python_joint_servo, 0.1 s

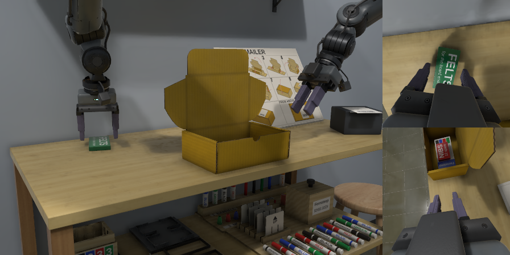R joints 33 68 -76 110 -39 4 26, 310 -215 109, -1 62 -79, 100 0 0, 31. L joints 58 19 -83 38 -51 -13 83, 621 231 32, 20 -7 -98, -30 -95 0, 77. Torso joints 549. Base. Camera -326 535 254, 83 -52 -21, -54 -84 0
right.servo_j([0.583, 1.193, -1.329, 1.922, -0.677, 0.069, 0.447])
right.gripper.move(0.031)
left.servo_j([1.015, 0.338, -1.452, 0.671, -0.886, -0.233, 1.455])
left.gripper.move(0.077)
torso.move(0.549)
base.move(0.000, 0.000, 0.000)

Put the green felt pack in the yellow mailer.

left.servo_j([1.001, 0.296, -1.461, 0.588, -0.855, -0.206, 1.420])
